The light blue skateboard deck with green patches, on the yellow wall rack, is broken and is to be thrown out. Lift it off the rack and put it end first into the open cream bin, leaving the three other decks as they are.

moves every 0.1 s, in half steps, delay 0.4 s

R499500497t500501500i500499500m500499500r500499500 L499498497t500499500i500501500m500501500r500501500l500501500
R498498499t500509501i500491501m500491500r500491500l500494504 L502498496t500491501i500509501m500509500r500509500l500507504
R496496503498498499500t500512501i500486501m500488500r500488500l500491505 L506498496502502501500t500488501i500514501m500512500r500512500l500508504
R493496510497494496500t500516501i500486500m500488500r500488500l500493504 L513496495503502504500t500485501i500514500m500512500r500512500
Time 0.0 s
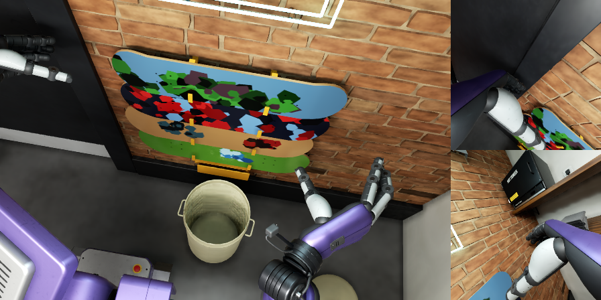C567 R588752344512534593595467500168t526482716i537682718m507683719r478684713l451681680e574849228 L389758428582550528548466419168t526518716i537318718m507317719r478316713l451319680e244768387

R490496520497492496500t500513500i500488500m500488500r500488500 L522496495505502504500t500487500i500512500m500512500r500512500l501507503
R489498528495490496500t500513500i500488500m500488500r500488500l501492504 L534496494508504506500t500487500i500512500m500512500r500512500l500508504
R485500535494488495500t500513500i500487500m500488500r500488500l501490504 L541494493509506509500t500487500i500513500m500512500r500512500l500513504
R484500541495486493500t500514500i500488500m500488500r500488500l500490504 L543492494511506510500t500487500i500512500m500512500r500512500l499512503
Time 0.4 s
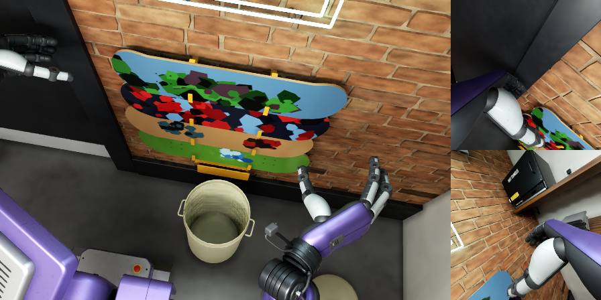C567 R587752345511535593594467501153t526492717i537670720m507673719r478674713l451674684e575848228 L390758428582550528547467418153t526508717i537330720m507327719r478326713l451328685e244768387

R484498543495486493500t500512500i500488500m500488500r500488500l500494503 L545494495511506510500t500488500i500512500m500512500r500512500l500510502
R484498543495486493500t500510500i500488500m500488500r500488500l500490502 L544496497509506509500t500489500i500512500m500512500r500512500l500513500e533496509
R484498543495486493500t500510500i500488500m500488500r500488500l500483502 L542496496510508507500t500490500i500512500m500512500r500512500l500512500
R484500543495486493500t500509500i500488500m500488500r500488500l500488501e515460496 L539494497512508508500t500490500i500512500m500512500r500512500l500511500
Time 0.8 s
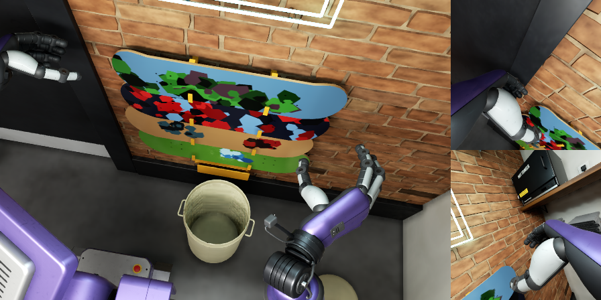C567 R584753353505539592592464511121t526509718i537654719m507658719r478659713l452664688e576845228 L398757427580554527546475415121t526491718i537346719m507342719r478341713l452343690e250765389

R484500543496486494500t500509500i500488500m500488500r500488500l500495498e514460494 L538496499512506508500t500491500i500512500m500512500r500512500l500511500
R486500542496486494500t500509500i500490500m500488500r500488500l500494499 L540496499512506508500t500491500i500510500m500512500r500512500l500505500
R486500542496486494500t500509500i500495500m500490500r500495500l500490500 L540496499510506507500t500491500i500505500m500510500r500505500l500504500
R486500542495486493500t500508500i500497500m500495500r500495500l500489500 L538498500509506509500t500492500i500503500m500505500r500505500l500503500
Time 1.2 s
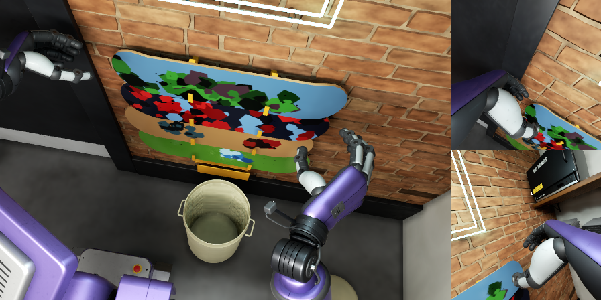C567 R580753363496545589588460524092t526523718i537639719m507643719r478643713l452646693e579839228 L407757427577558527543485411092t526478718i537361719m507357719r478357713l452359691e259761390

R489500541495488493500t500502500m500497500r500497500l500497500 L535498501512508508500t500497500m500503500r500504500l500503500
R489500541496488494500t500502500l500497500 L535498501512508508500t500502500i500501500m500501500
R489502541496486494500t500503500i500497500m500498500r500498500l500497500 L532500502510506507500t500497500i500503500m500503500e522504504
R491502542496486494500t500502500i501500500m500499500l500497500 L533500505510506507500t499500500i501500500m499500500
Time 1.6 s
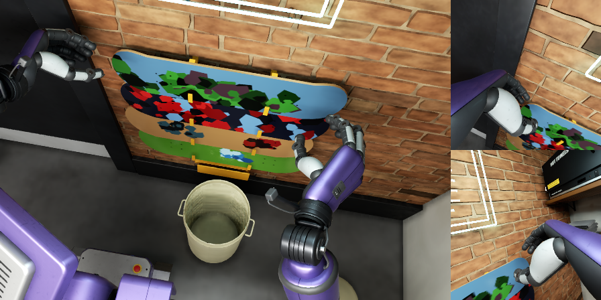C567 R576754375487552584581457539067t526535718i537628719m507628719r478631713l452636691e582830228 L417757428573562528538496408067t526465718i537372719m507372719r478369713l452367691e268757391

R491502542496488494500t500504500i500498500m500498500l500498500 L533500505512508508500t500494500i500502500m500501500
R491502542497488492500t500499500i500501500m500501500 L530500506512508508500t500499500i500499500m500499500
R491502542497488492500m500501500 L528500507510506507500
R493502541498488495500 L527502509510506507500t500501500
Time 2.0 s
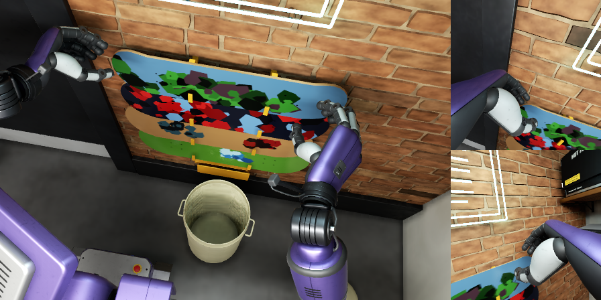C567 R573756385480558579574456551062t526538718i537625719m507626719r478628713l452632691e585821229 L425758430570566529533506406063t526463718i537375719m507374719r478373713l452369691e274754391

R495504542498488495500i500501500 L527504509512506508500t500501500
R497506543496488494500 L526504510512506508500e513508504
R497506543496490494500 L523504511510508507500
R497504543496490494500 L523504513510508507500
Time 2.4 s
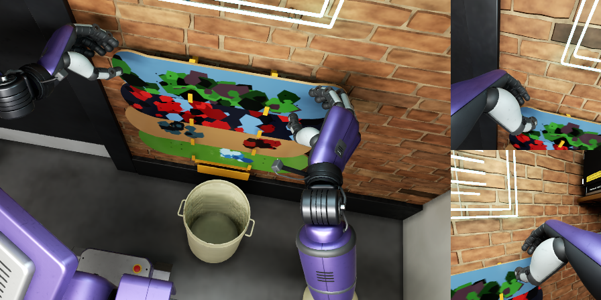C567 R570757394475563573565455561063t526537718i537626719m507627719r478628713l452631691e586812229 L431759432567568530527515405062t526462718i537374719m507373719r478373713l452369691e278753391

R497506543496490494500 L521506517512506508500
R501508545496490494500 L520506519512506508500
R503510544498490495500 L518508518510506507500
R502508541499492493500 L515508519510506507500
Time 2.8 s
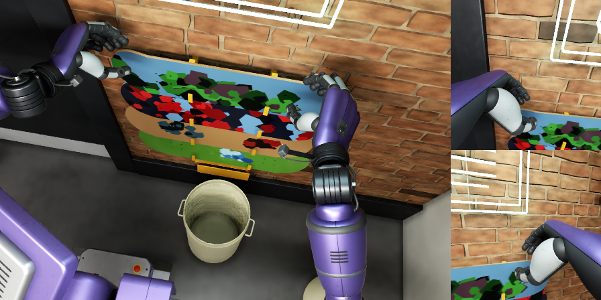C567 R569760406470570565554457572064t526537718i537627719m507627719r478628713l452631691e588794231 L437761436563571531519525405063t526463718i537374719m507373719r478373713l452369691e282751390

R503508539499494493500e491418538 L511510519508506506500
R504508533500496496500e490428540 L509508518507506503500
R504508529501496498500e490438540 L505506518507504503500
R505504522501498498500 L504506515505502503500
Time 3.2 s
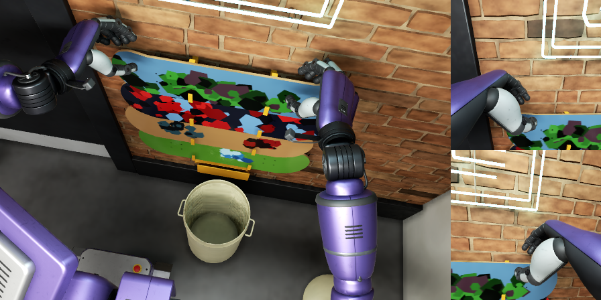C567 R568762415466574557544458580064t526537718i537627719m507627719r478628713l452631691e587781233 L441763440559573534512533406063t526463718i537374719m507373719r478373713l452369691e284751391

R504504515501500498500 L502504510
R502502510 L502504505502500501500
R500500504 L501500503e503510504
R500498500503502499500 L500498500
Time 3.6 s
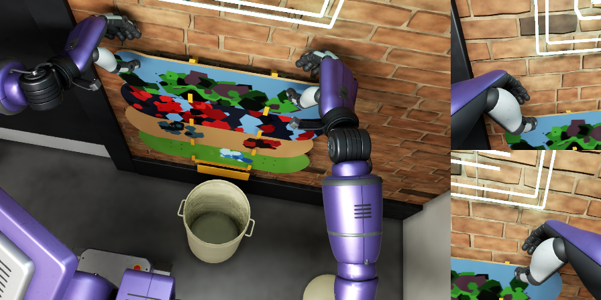C567 R569765423465578552537460584064t526537718i537627719m507627719r478628713l452631691e586769238 L443765445557574535507538408063t526463718i537374719m507373719r478373713l452369691e285753391

R500498496
hold
hold
hold
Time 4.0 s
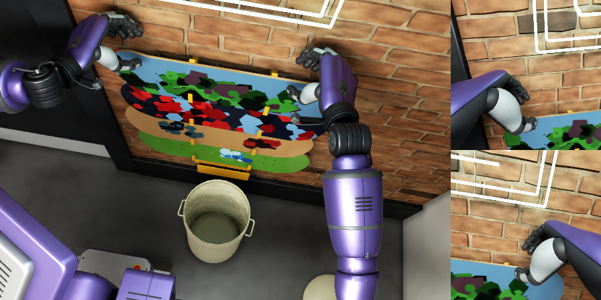C567 R570766426465578553536459584064t526537718i537627719m507627719r478628713l452631691e585765240 L444766447556574536506539408063t526463718i537374719m507373719r478373713l452369691e285752391

L500498496
hold
R495496491 L499496493
R496496489
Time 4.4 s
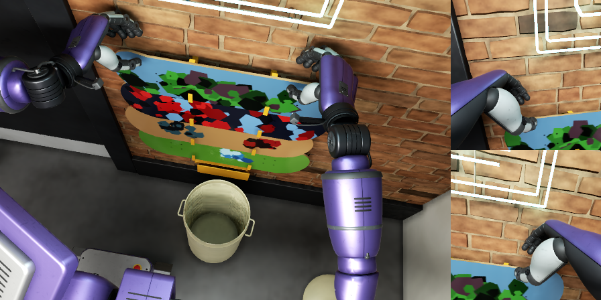C567 R570766426466577553537459584064t526537718i537627719m507627719r478628713l452631691e585766240 L443766447556574536506539408063t526463718i537374719m507373719r478373713l452369691e285753391

L499496493
hold
hold
hold
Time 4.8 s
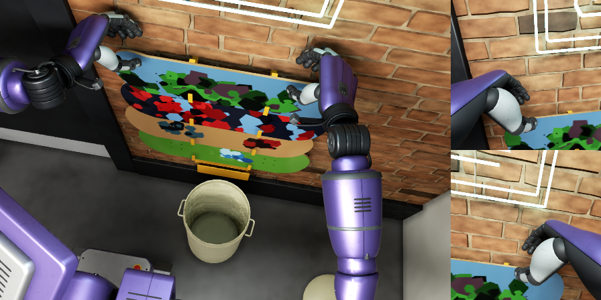C567 R569765425466577553537459583064t526537718i537627719m507627719r478628713l452631691e585766240 L443766447556574536506539408063t526463718i537374719m507373719r478373713l452369691e285752391

R502510501t500505500i500495500m500495500r500495500l500496500 L504510502t500495500i500505500m500505500r500505500l500505500
R505524504 L506526505
R504546506t500505500i500495500m500495500r500495500l500496500 L505548507t500495500i500505500m500505500r500505500
R502562505t500504500i500495500m500495500r500495500l500496500 L503562508t500496500i500505500m500505500r500505500l500505500e499550515
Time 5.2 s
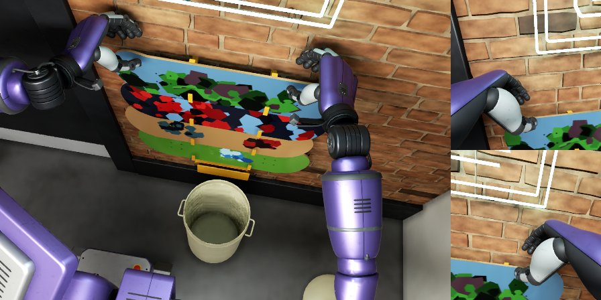C567 R569765425466577553537459584064t526537718i537627719m507627719r478628713l452631691e585766240 L443766447556574536507539408063t526463718i537374719m507373719r478373713l452369691e285752391

R500570500t500504500i500495500m500495500r500495500l500496500 L501568503t500496500i500505500m500505500r500505500l500505500e493552514
R498566495t500504500i500495500m500495500r500495500l500495500 L498568495t500496500i500505500m500505500r500505500l500505500e496552513
R498562490t500504500i500495500m500495500r500495500l500495500 L498562490t500496500i500505500m500505500r500505500l500505500e498550513
R499556488t499504500i500495500m500495500r500495500l500500499 L500554491t500496500i500505500m500505500r500505500l499500500e499544511
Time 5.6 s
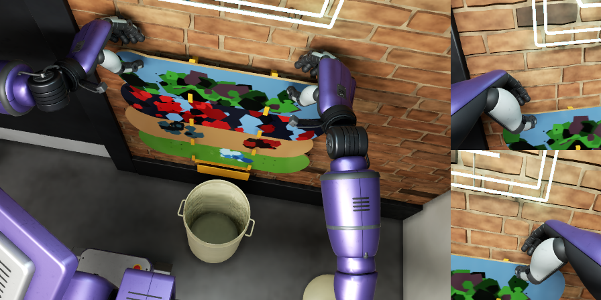C567 R570773427466578553536459584054t527542718i537621719m507622719r478622713l452627691e586767240 L444774448556575536506539408052t526458718i537379719m507378719r478378713l452373691e286756392

R499542488497498501500t499500500i500495500m500495500r500495500l500502500 L499542493497500501500t499500500i500505500m500505500r500505500l500498500e503534508
R500536491i500495500m500495500r500495500 L499530493495502502500i500505500m500505500r500505500e499530506
R500528496496500505500i500495500m500495500r500495500l499499500 L500516496495502502500t500502500i500505500m500505500r500505500e498518504
R501522494495500506500i500495500m500495500r500495500l499499500 L500508496495502502500i500505500m500505500r500505500
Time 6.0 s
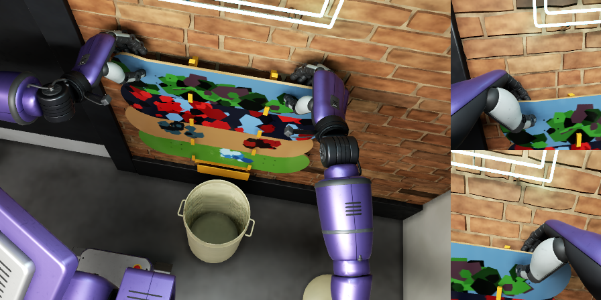C567 R570787427466577553536458583044t527545718i537615719m507615719r478616713l452623691e587775238 L444788448557574536507540409041t527453718i537386719m507385719r478385713l452380691e284764394

R501512494496500509500i500495500m500495500r500495500l499500500 Li500505500m500505500r500505500
R499508493497502507500i500495500m500495500r500495500 L499498493497502501500i500505500m500505500r500505500
R498502495499502506500i500495500m500495500r500495500 L500498496495502502500i500505500m500505500r500505500
R498502495497500505500i500494500m500495500r500495500 L499498497495502502500i500506500m500505500r500505500
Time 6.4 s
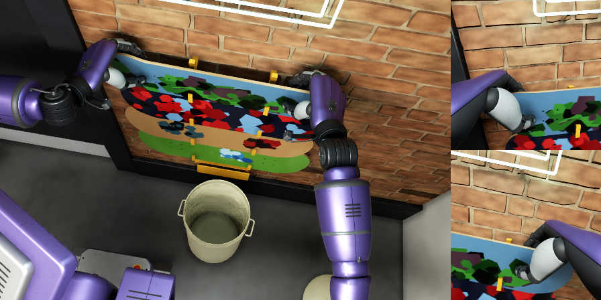C567 R570793426467580550533460586041t526542718i537609720m507609719r478609713l453626691e587778238 L444794447557575533505538407036t526454718i537392720m507391719r478391713l452377691e283768395

R500502496497500505500i500494500m500495500r500495500 L500496496497504501500i500506500m500505500r500505500
R499500497497500505500i500494500m500495500r500495500 L500498496497502501500i500506500m500505500r500505500
Ri500494500m500495500r500495500 L500498496i500506500m500505500r500505500
Ri500494500m500495500r500495500 Li500506500m500505500r500500499
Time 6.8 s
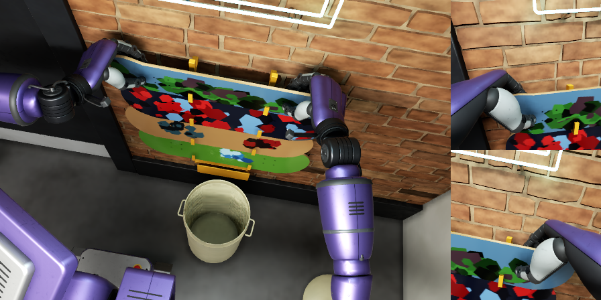C567 R570794425465581547532463587035t526542718i537602720m507603719r478603713l452627691e587776239 L444795446557577530503534406030t526454718i537398720m507398719r478397713l452377691e283768395

Ri500495500m500495500r500495500 Lm500505500r500499499
R498496495t501511498i500496498m500499499r500494500 Lt500490498i500504498m500502499r500501499
Rt502525495i499491496m500497498l500499500 Lt502476495i499510496m500504498r500501500l500501500
Rt504537490i499486493m500495496l500498500 Lt503464490i499516493m500507496r500503499
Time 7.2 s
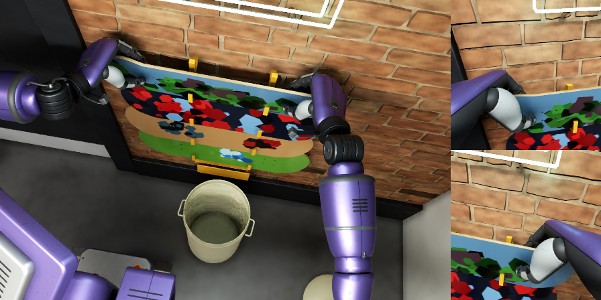C567 R570794425463582544532466589027t526542718i537595720m507596719r478597713l452627691e587774240 L444795446557578528502533406023t526454718i537405720m507404719r478402713l452377691e282767395

Rt504539488i499487494m500493496 Lt504465489i499515494m500508496r501505498l500502500
Rt504538488i499490496m500493497r500498500 Li499514494m501510495r501507497
Rt503532490i499488495m500496499l500497500 Ll500502500
Rt503530491i499486494r501494497 Lt505468490i498513495m501511496l500502500
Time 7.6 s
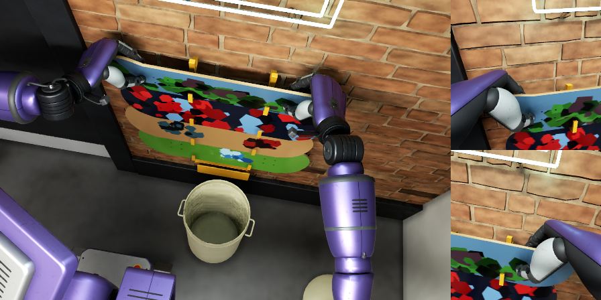C567 R570794425463582544531466589017t526547718i536586717m507592718r478591713l452627691e587774240 L444795446557578528502533406009t526446717i536413717m507407719r478399713l452377691e282767395

R500494496r501493497l500497500
Rm501496498 L497494496l500502500
R500488496r501494497l500498500 L497490496
R500480496l500498500 L497482496m501510495l501502500
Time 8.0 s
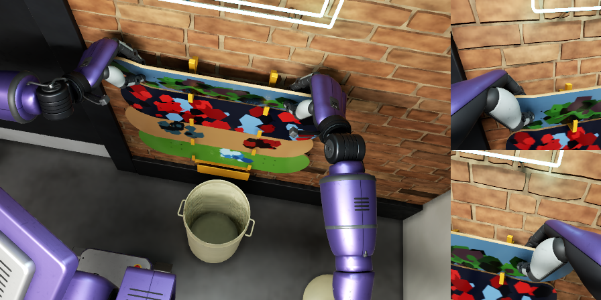C567 R570795425462582543530467590005t526555716i536585717m507588716r478591714l452626691e587774240 L444795446556578528500533406006t525444716i537415717m507407719r478399713l452379691e282767395

R499464493l500498500 L498468495
R500448491t504531490 L497452492l500502500
R497432488i498486494l500498500 L495432487e512474494
R495422482 L494422484e508468493
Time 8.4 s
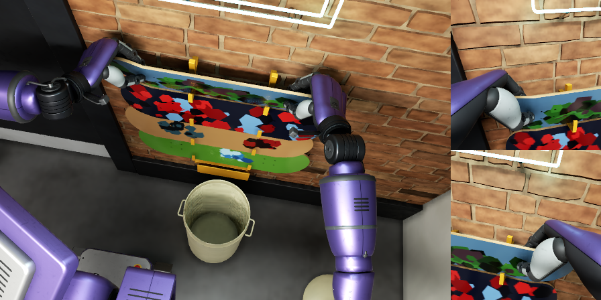C567 R570794425462582543530467589005t526554716i537584716m508588716r478590713l452624691e587774240 L444794446557578528500533406006t525444717i536415717m507408719r478399713l451381691e281767395

R493418463 L492420465t507468489l500502500e506468492
R493416441m500496498 L490424442e509468491
R490448415500506500500t505531490 L487448416496498498500e503482495
R488486401498504499500 L485476402495498497500l501503499e496494498
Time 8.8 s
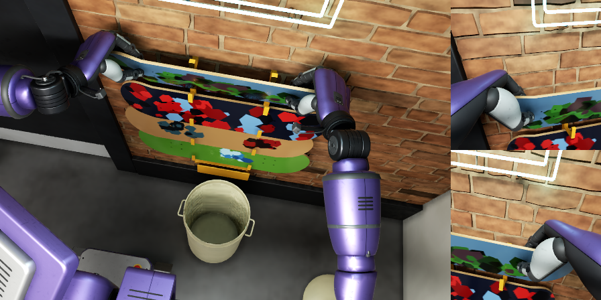C567 R569784424462582544530466589005t526554717i537584716m508588716r478590713l452623691e586771240 L444783445557577528500533406006t524444717i536415717m508408719r478399713l451383691e282763394

R490536411494502504500 L491482413490500497500e498498499
R496570429491498509500 L498470435483506498500e500500500
R497592443488496512500 L506462450476508499500e502500501
R493596446488494512500 L510460456477510498500t508468489m500510494l499500500e505504503
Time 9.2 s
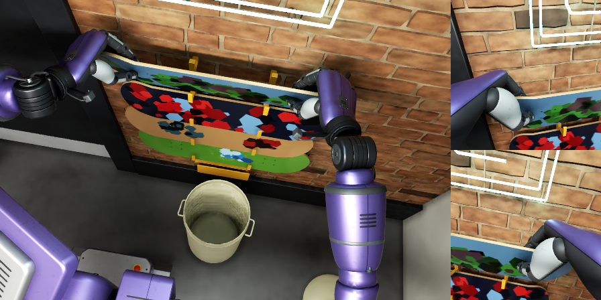C567 R567771407465582545532465588005t526554717i536583716m508588716r478590713l452623691e587781233 L441771428558577526500532405006t525444717i536415717m508408719r478399713l452385691e281753391

R489594448487494509500t504530491i498484493l500498500 L514460458479510497500e509510504
R485594453488496507500r500495498e494538486 L519462465482510496500e514514507
R484598459488496507500e490536484 L527468471485510495500t509469490i499516493r500503499l500501500e519518507
R483600461487496509500e489538486 L533472474487510496500
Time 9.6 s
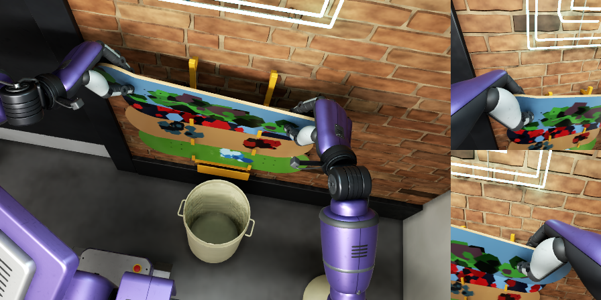C567 R567786396461582542534470589006t526555716i536585717m508588717r479590713l452622691e587802230 L442766417559579514495521402005t524443716i536414718m508409719r478401712l453387690e282750390

R481600462489494510500e487538485 L536474475489508495500
R476598462490496511500t503528491i500482491m500494497r501494497l501498500e485538481 L541476475489508495500
R473598465492498512500e481540480 L543480474492508494500
R471600468494498513500e477542478 L549484477494508495500
